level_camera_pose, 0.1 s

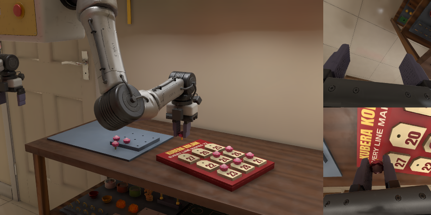R 65 403 1186, 0 100 0, 90 0 -43, 23. L -660 381 1558, 0 100 0, 94 0 -33, 94. Camera 499, 0 26 97, 100 1 0
R516601546500600500590500457023 L335595640500600500594500467094

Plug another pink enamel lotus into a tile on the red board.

R522601535500600501591500458013
